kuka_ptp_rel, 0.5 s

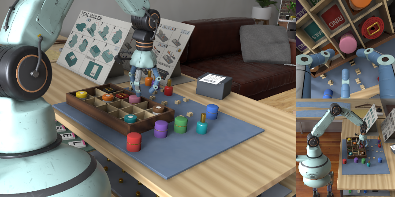R joints 74 33 97 14 46 -26, 128 -507 89, 1 -1 -100, 54 -84 2, 51, tips 0 -34 147, 29 17 147, -29 17 147. Torso joints 188. Base. Camera -789 271 518, 70 -62 -36, -64 -76 6

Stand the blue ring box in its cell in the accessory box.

PTP_REL {A1 9.69, A2 9.45, A3 -15.29, A4 -0.90, A5 7.50, A6 -7.86}
GRIP(52.4)
